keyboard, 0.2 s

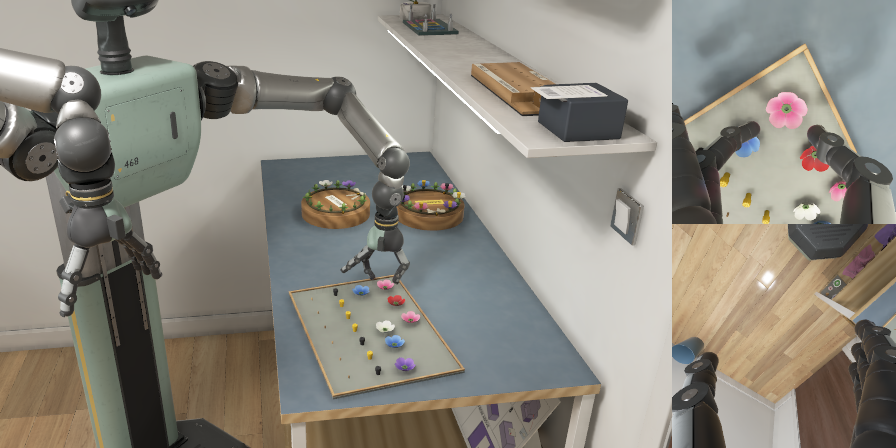R -361 551 896, 0 100 0, 60 0 80, 126, tips 0 -75 145, 23 74 147, 0 74 147, -23 74 147. L 119 894 1491, -1 100 1, 95 1 -32, 46, tips 0 32 145, 23 -99 133, 0 -31 147, -23 -103 129. Base. Camera 944, 0 45 89, 100 1 0

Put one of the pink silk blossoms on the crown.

L> d1 f19
